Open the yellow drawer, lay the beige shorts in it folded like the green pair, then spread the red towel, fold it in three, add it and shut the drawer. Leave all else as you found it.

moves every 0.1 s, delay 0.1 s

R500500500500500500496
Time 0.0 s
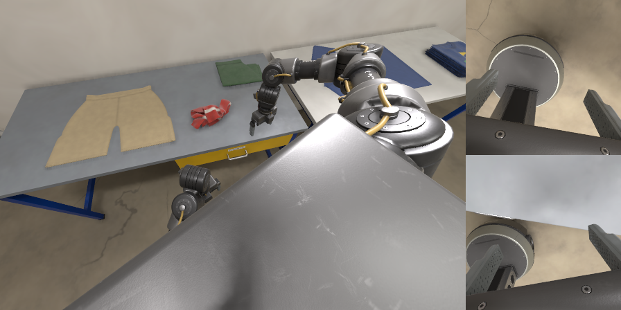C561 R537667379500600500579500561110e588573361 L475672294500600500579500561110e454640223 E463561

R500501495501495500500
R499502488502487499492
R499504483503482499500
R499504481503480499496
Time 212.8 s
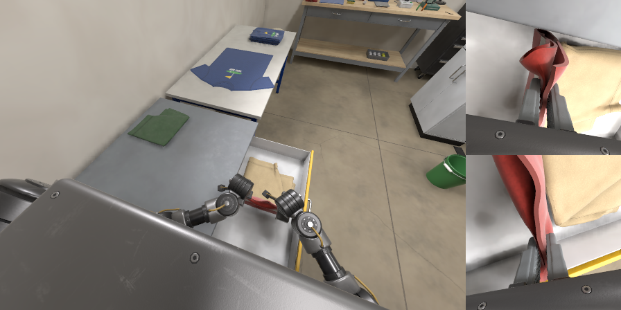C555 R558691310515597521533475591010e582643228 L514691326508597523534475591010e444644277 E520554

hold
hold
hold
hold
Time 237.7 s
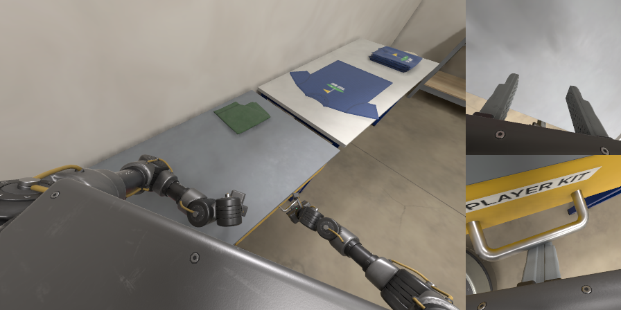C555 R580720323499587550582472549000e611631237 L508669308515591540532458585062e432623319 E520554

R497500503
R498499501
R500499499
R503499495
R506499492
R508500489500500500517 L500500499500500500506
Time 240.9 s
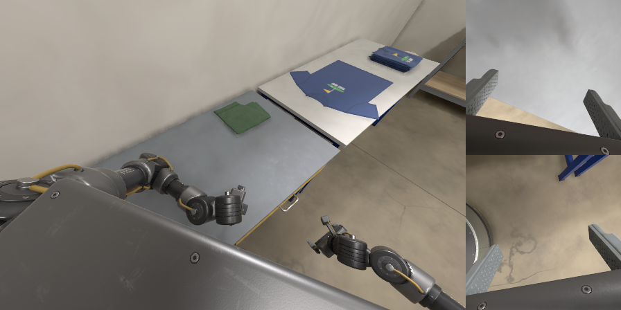C555 R596694285508592539579470553110e637614211 L507665308515591539532458585110e432622320 E520554

hold
hold
hold
hold
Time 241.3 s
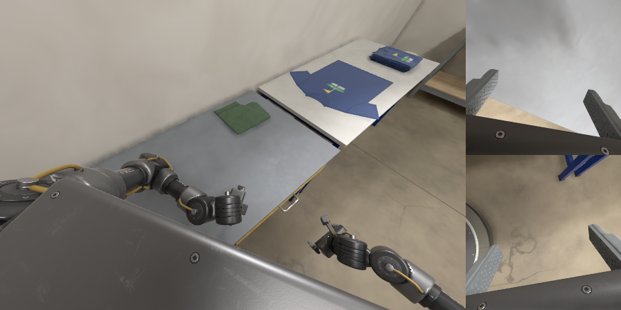C555 R596694285508592539579470553110e637614211 L507665308515591539532458585110e432622320 E520554

hold
hold
hold
hold
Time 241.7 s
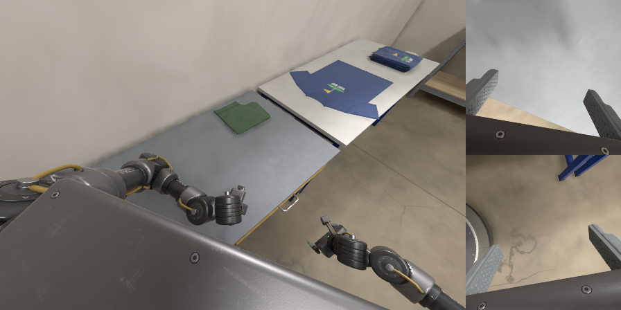C555 R596694285508592539579470553110e637614211 L507665308515591539532458585110e432622320 E520554

done
